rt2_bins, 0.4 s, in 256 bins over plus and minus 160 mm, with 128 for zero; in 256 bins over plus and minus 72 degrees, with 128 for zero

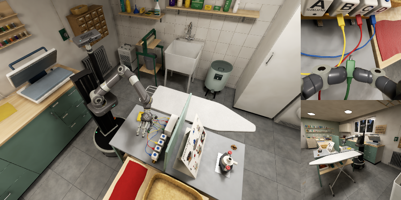R 690 93 1017, 45 -49 -75, -3 -85 53, 8, tips 0 -18 157, 30 95 176, 0 13 160, -30 99 175. Base. Camera 1153 -302 2134, -47 46 -75, 73 68 -4

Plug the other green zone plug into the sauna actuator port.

0 164 149 99 105 130 169 255 128 128 128 128 128 128 128 128 128 128 128 128 128 128 128
